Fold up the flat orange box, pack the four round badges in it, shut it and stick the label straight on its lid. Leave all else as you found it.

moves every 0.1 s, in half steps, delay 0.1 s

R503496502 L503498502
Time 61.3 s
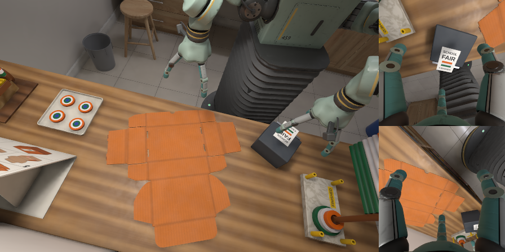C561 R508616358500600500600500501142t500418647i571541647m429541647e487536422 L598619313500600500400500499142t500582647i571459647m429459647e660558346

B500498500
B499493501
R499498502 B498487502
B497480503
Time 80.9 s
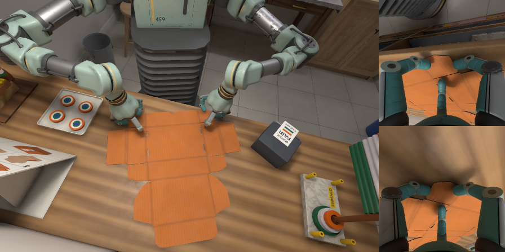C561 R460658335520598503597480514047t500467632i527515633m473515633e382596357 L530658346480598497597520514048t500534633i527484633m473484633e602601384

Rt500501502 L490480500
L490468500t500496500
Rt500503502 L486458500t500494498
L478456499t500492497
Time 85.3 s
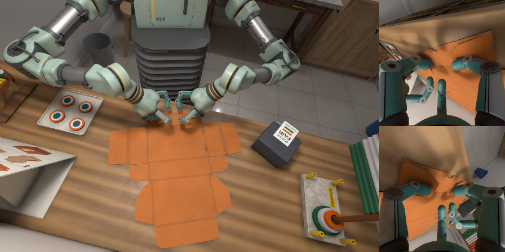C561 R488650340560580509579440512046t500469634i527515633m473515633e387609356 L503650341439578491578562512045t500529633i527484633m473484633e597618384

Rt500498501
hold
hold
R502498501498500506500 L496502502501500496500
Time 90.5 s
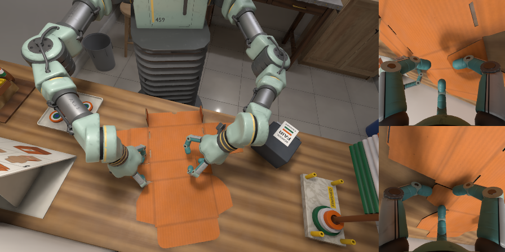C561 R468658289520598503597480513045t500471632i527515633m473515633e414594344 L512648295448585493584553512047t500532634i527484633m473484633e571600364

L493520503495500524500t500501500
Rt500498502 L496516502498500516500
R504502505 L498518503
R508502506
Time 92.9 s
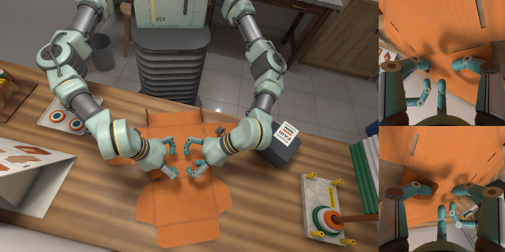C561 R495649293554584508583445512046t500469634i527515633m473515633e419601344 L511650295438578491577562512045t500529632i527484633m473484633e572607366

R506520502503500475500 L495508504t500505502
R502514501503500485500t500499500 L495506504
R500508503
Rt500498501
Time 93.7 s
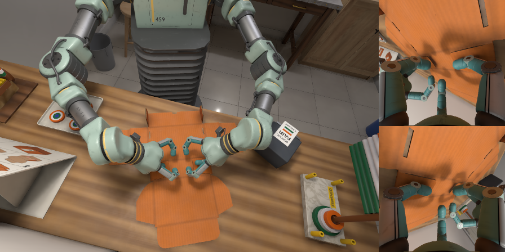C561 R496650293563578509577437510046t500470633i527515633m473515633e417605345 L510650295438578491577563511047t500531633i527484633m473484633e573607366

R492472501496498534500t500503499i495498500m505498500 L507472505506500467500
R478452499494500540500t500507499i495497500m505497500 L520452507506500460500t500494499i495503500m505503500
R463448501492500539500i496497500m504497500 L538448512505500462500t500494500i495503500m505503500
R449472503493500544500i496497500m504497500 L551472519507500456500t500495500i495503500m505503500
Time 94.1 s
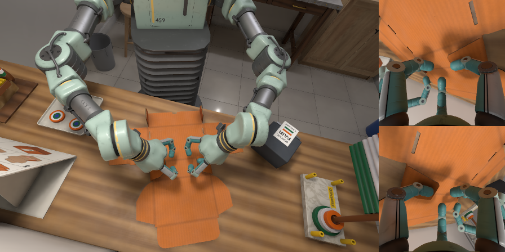C561 R493646292547588507587453512033t500475633i521512633m479512633e420597343 L513646295454588493587547513034t500525633i521488633m479488633e570599364

R440498504492500556500t500503500i495497500m505497500 L558498522508500444500t500497500i495503500m505503500
R438516505491500565500i495497500m505497500 L560516523509500435500t500497500i495503500m505503500
R439520503490500562500t500503500i495497500m505497500 L558520522510500438500t500496500i495503500m505503500
R458512504494500543500t500504500i495497500m505497500 L538512515506500457500t500496500i495503500m505503500
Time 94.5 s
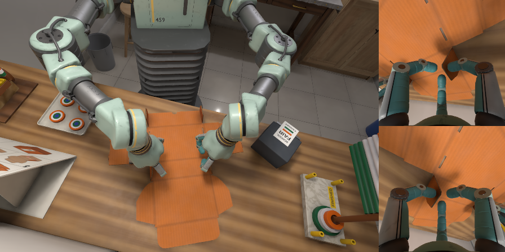C561 R480647293509600501599491514021t500479633i515509633m485509633e425584342 L526647299491600499599509514020t500520633i514492633m486492633e566586362

R479504505498500520500t500504500i495497500m505497500 L520504509t500496500i495503500m505503500
Rt500504500i495497500m505497500 Lt500495500i495503500m505503500
R500498503499500502500t500504500i495497500m505497500 Lt500495499i495503499m505503499
Rt500505500i495497500m505497500 Lt500495499i495503499m505503499
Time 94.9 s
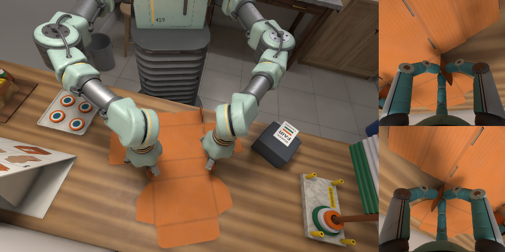C561 R477648293500600500599500514008t500485633i509505633m491505633e427583342 L529648300500600500599500514007t500514633i509495633m491495633e564585362

Rt500505500i495497499m505497499 Lt500495500i495503500m505503500
Rt500502500i496498499m505498499 Lt500500499i499501499m501501499
Rt500506495i491495492m509495492 Lt500494495i491505492m509505492
Rt500513489i483490482m517490482 Lt500487489i483510482m517510482
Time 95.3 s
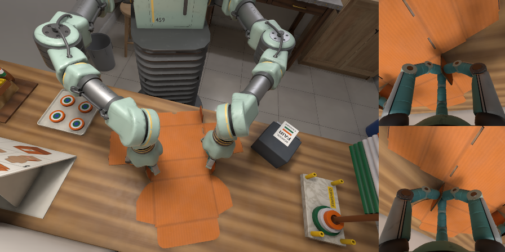C561 R477648293500600500599500514003t500487633i507504634m494504634e427583342 L529647300500600500599500514003t500512632i507496633m493496633e564585362

Rt500517485i477487474m523487474 L498498503t500482486i478513476m522513476
R499498504t500516487 L499498504
Rt500516488i478486477m522487477 Lt500483487i479513478m521513478
L502498504501500498500
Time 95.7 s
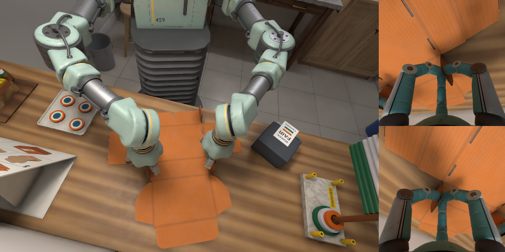C561 R477648293500600500599500514000t500489631i505504632m495504631e427583342 L528648300500600500599501514000t500511632i505496631m495496631e564585362

R498498503 L502498504
hold
hold
hold
B498503497
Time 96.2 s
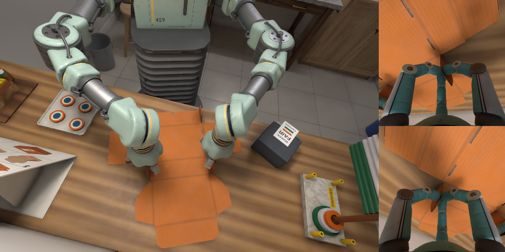C561 R477648293500600500599500514000t500489631i505504632m495504632e426583342 L528648300500600500599500514000t500511632i505496631m495496632e564585361

B492510488
B484521475
B476533463
B469542453
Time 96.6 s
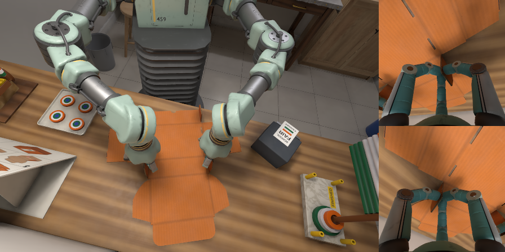C561 R475648296501600500599499510000t500489631i505504632m495504632e426582348 L526648301500600501599500511000t500511632i505496631m495496632e565584363

B465548446
B464551443
B465551443
B467548446
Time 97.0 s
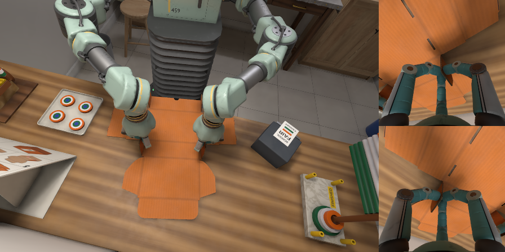C561 R470647317500600500600500495000t500489631i505504632m495504632e429583374 L521647314500600500600500496000t500511632i505496631m495496632e568585368

B470542453
B476533463
B484522475
B493510488
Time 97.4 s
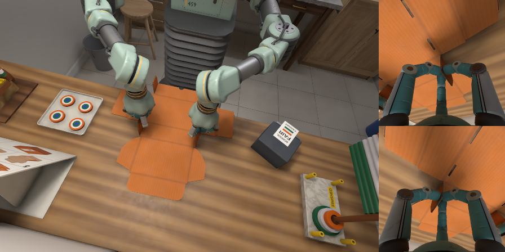C561 R468647336500600500598500480000t500489631i505504632m495504632e436583400 L519647326500600500598500481000t500511632i505496631m495496632e572585372

Lm521514477
hold
hold
hold
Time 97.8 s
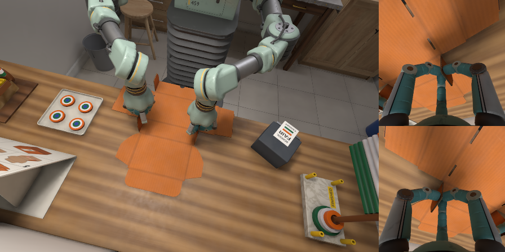C561 R467648337501600500598500479000t500489631i505504632m495504632e436583401 L517648326500600501598500480000t500511632i505496631m495496632e571585372

hold
hold
hold
hold
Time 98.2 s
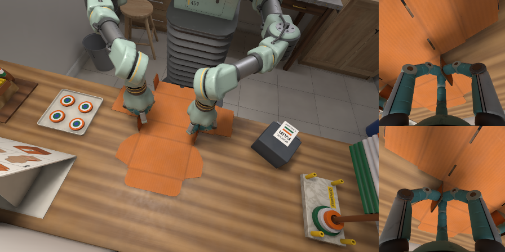C561 R467648337500600500598500479000t500489631i505504632m495504632e436583401 L518648326500600500598500480000t500511632i505496631m495496632e572585372

R498500503494500501500 L500500503494500501500
R498502503488500504500 L502504504486500502500
R499502509475500507500 L504504508475500504500
R501502513464500509500 L505504513464500506500
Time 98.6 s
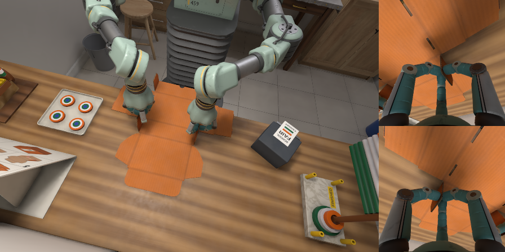C561 R467648337499600493598500479000t500489631i505504632m495504632e432583402 L518648326498600493598500480000t500511632i505496631m495496632e576585372

R503502520457500509500t500517487 L505502521458500507500
R504502522457500509500 L505504523457500509500
R504504525457500509500 L504504525457500509500
R504506525457500509500 L504506525457500509500
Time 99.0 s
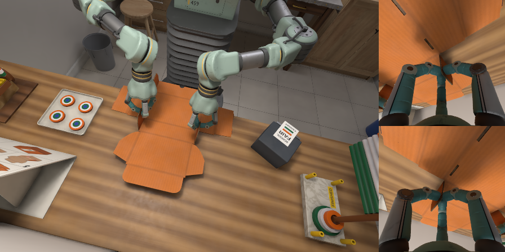C561 R467648339493594467598500480000t500489631i505504632m495504632e422584408 L518647329493594466598500479000t500511632i505496631m495496632e589587372

R504508525460500508500 L504508525460500508500
R504508525463500508500 L504508525464500506500
R504506518477500505500 L504508518477500505500
hold
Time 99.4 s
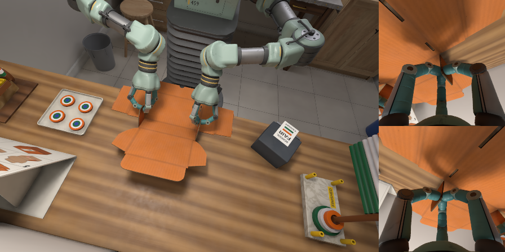C561 R468648342489583446598500480000t500489631i505504632m495504632e416587412 L518648332488583446598500479000t500511632i505496631m495496632e594589373

hold
R499504504i478486476
hold
Rt500515488i479487478m520487478 Lt500485488i480513480m520513480
R498506506t500513490i481488482m518488482 L501506506t500487490i483511483m518511483
R499506509504500501500t500512491i483489484m516489484 L500508510504498498500t500488491i484510485m516510485
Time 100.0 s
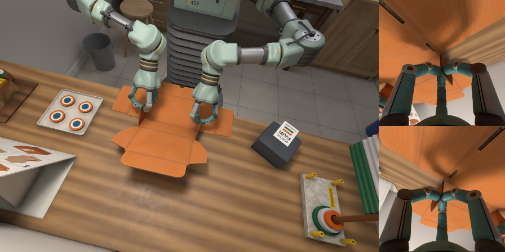C561 R468648342489583445598500480000t500489631i505504632m495504632e416587412 L519648332488583445598501479000t500511632i505496631m495496632e595589373

R500510517508502499500t500511493i485490486m515490486 L500512517510498497500t500489492i486510487m515510487
R503514524515502496500t500510493i486491487m514491487 L503516524515500496500t500490493i487509488m514509488
R505520528521502495500t500509494i486491488m513491488 L505520528521500495500i487509489m513509489
R505524528525500496500i487491488 L506526526526500494500t500491494i488508489m513508489
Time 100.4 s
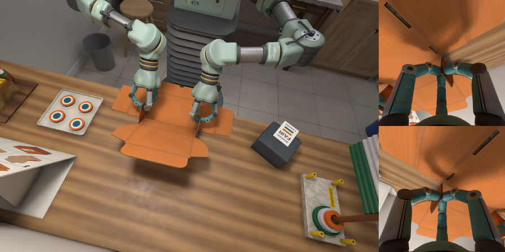C561 R469649345490586450598499480000t500489631i505504632m495504632e416587412 L519649335489586449598500479000t500511631i505496631m494496632e594589373

R505526523528500495500i487492489m513492489 L504528525529500494500i488508490m512508490
R505528521531500495500i488492489 L503530520529500494500t500492495i489508490
R503528517528500495500t500508495m512492490 L503530517527500492500
R502528514525500496500i488492490 L501528513526500494500
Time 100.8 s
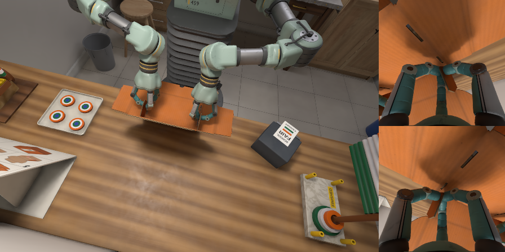C561 R470653349493593464598500480000t500489631i505504632m495504632e417587411 L519652339492593464598500479000t500511631i505496632m494496632e593590373

R503524510522500496500 L500524510522500496500
R503520507520500497500 L500520507520500497500
R502516504514500498500 L501516506514500498500
R502512504508500499500 L501514506510500497500i489508491
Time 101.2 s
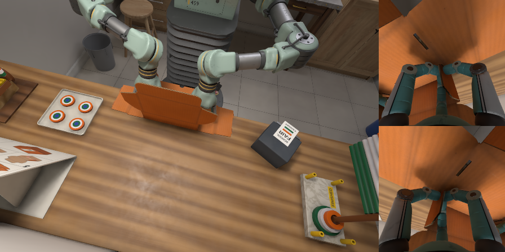C561 R470656351495597476598500480000t500489631i505504632m495504632e419589410 L520656341495597476598500480000t500511631i505496632m494496632e591591372

R502508504506500499500
hold
hold
hold
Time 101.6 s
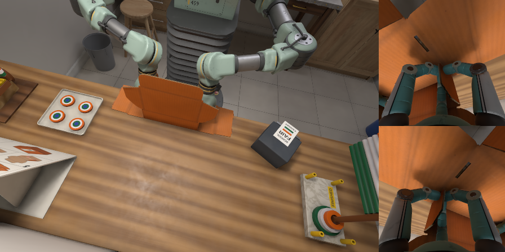C561 R470657351496598479598500480000t500489632i505504632m495504632e420589409 L520657341495598479598500479000t500511631i505496632m494496632e590592372

R500498503500502500500t500504497i494496495m506496495 L500510503t500487491i484511484m517511484
R500496503497502500500t500500499i499500500m501500500 L500516503t500484488i480513478m521513478
R499490504494502501500t500498500i501501500m499501500 L500520503t500483487i479513477m522513477
R502482504492500501500t500497500i502501500m498501500 L500524500i479514477
R502464504489500502500t500496500i503502499m497502499 L500526500m522514477
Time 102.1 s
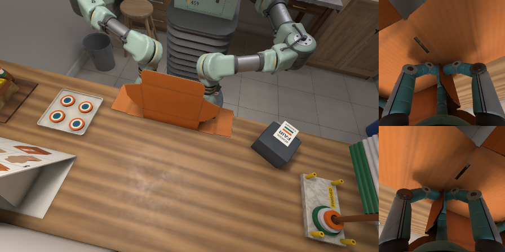C561 R470657352495597478598500479003t500487632i506504633m494505633e419589410 L520658341495598479598500480000t500511631i505496631m494496632e590592372

R504446508489498502500t500493500i509505499m492504499e489464509 L502530501
R507418517495488497500t500485501i516509500m485508500 L502532501
R514406529504476491500t500485502i517509501m483509501
R528424540504458491500
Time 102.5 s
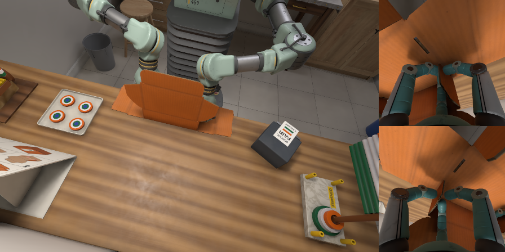C561 R471646354497596472599498483027t500475633i518511632m483510632e416581413 L520658341495597478598500480000t500511631i505496631m494496631e590593372

R543458543499442494500t500496501
R556486542493434500500t500499500
R560498540489432502500t500500499
R566506542488432504500
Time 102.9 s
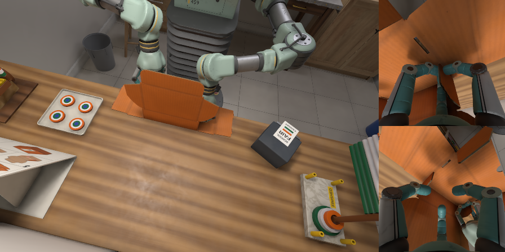C561 R478638361508596472599496514045t500468634i526515633m474515633e414579415 L520658341495597478598500480000t500511631i505496631m494496631e590593372

R571512545485434504500i501500499
R581522548480436508500
R591532552473438510500e534510473
R601540554469440512500e552510461
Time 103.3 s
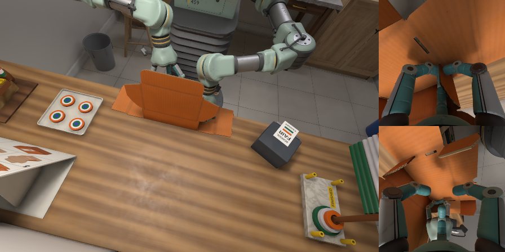C561 R491640369518593468585502553046t500469633i527515633m473515633e416580413 L520658341495597478598500480000t500511631i505496631m494496631e590593372

R601546554467444511500
R584558545473456510500
R560566533480468508500
R532550518489482505500
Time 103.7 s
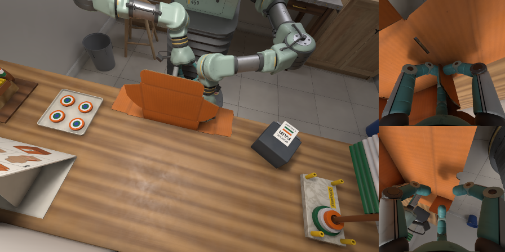C561 R509648378524587458560521577046t500469633i527515632m473515633e426583406 L520658341495597478598501480000t500511630i505496631m494496631e590593372

hold
R502504501
hold
hold
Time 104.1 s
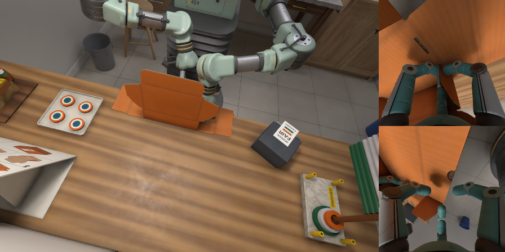C561 R513655380526586455553526581046t500469633i527515632m473515633e430588403 L520658341495597478598500480000t500511630i505496631m494496631e590593372

hold
hold
R498500496
R497500493
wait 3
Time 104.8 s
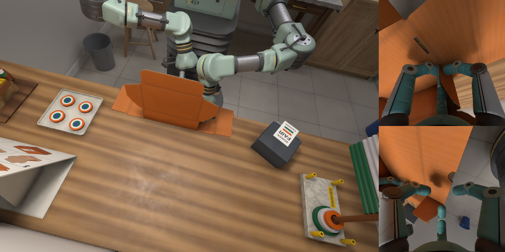C561 R513655380525586455553526580046t500469633i527515632m473515633e430588403 L520658341495597478598501480000t500511630i505496631m494496631e590593372

R500516497 L502532501
R499530492
R495528477e496518502
R492510463e492506504
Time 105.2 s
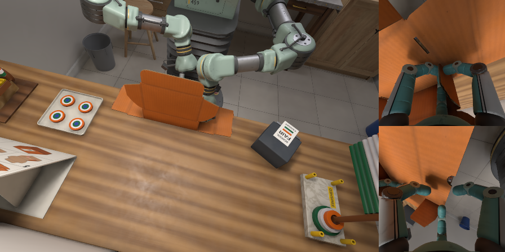C561 R513658379526586456553526580046t500469633i527515632m473515633e430590404 L520658341495597478598501480000t500511630i505496631m494496631e590593372

R493488465e490486503
R495470479e493478503
R496458488i499500500e496466502 Le493520500
R498450486503500502500
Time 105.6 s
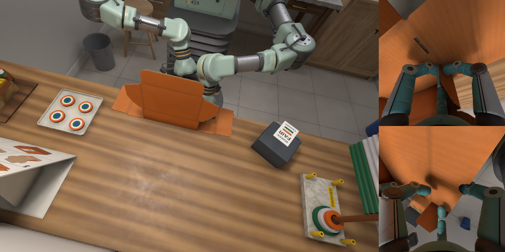C561 R511656374526586456553526581048t500469633i529517633m473515633e429590404 L519658341495597478598501480000t500511630i505496631m494496631e590593372

R497452480506500502500
R497454476508500503500i495496498
R496458470507500505500i494494497
R496464468507500505500i493493496
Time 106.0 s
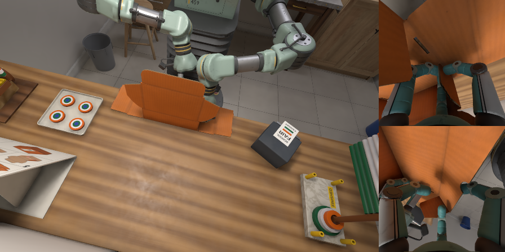C561 R511649371524588458553524581050t500469633i531520635m473515633e428583404 L519658341495598478598501480000t500511630i505496631m494496631e590593372

R495472469507500505500i492492496
R497478473i491492495
R499480487i491492495
R502480501i492492494
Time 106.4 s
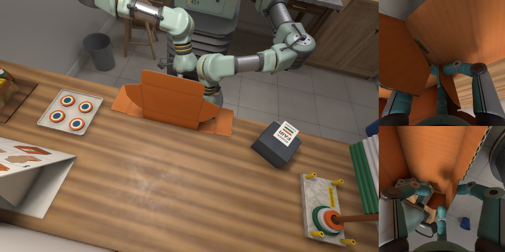C561 R510644366522589461553522582047t500469633i528518634m473515633e430578404 L519658341495597478598501480000t500511630i505496631m494496631e590593372

R504476515i493492495
R505472521
R503478517
R500490510500498500500i501501501
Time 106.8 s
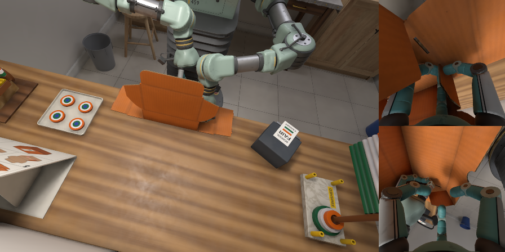C561 R510639369522589461553523582042t500468633i522510629m473515633e430575405 L519658341495597478598501480000t500511630i505496631m494496631e589593372

Ri504504503
R500500500i505505503
hold
Ri502502501
